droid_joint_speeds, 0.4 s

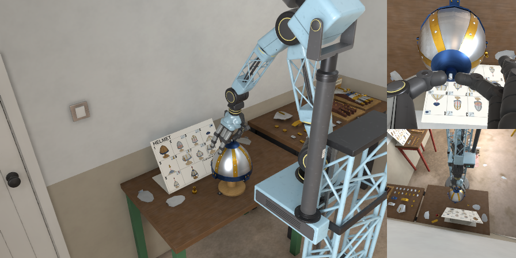R joints -25 10 -21 135 4 26 -88, 531 42 299, 17 -2 -99, 1 100 -2, 12, tips 0 -20 158, 30 95 176, 0 16 160, -30 95 176. Torso joints 539. Base. Camera -583 1009 1200, 73 -48 -49, -58 -81 -6

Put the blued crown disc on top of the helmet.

[0.01, 0.01, 0.01, 0.00, 0.01, -0.01, -0.01, 0.90, 0.000, -0.020, 0.010, 0.000, 0.000, 0.000, 0.000, 0.030, 0.014, 0.000, 0.000, 0.000, 0.000, 0.000, 0.000, 0.000]
